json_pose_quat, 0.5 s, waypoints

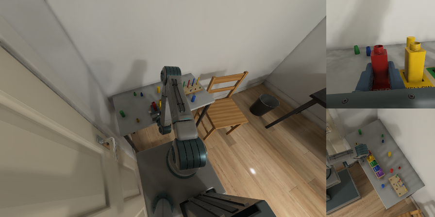R 506 28 58, 99 7 -8, 7 -100 0, 26. Base. Head -19 55. Camera -8 127 774, 54 -18 -82, -32 -95 0
{"arm": {"position": [0.506, 0.028, 0.058], "rotation": [0.024, -0.734, -0.023, -0.679], "gripper": 0.026}, "base": [0.000, 0.000, 0.000], "head": [-0.330, 0.966]}

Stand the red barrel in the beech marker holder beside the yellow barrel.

{"arm": {"gripper": 0.038}}
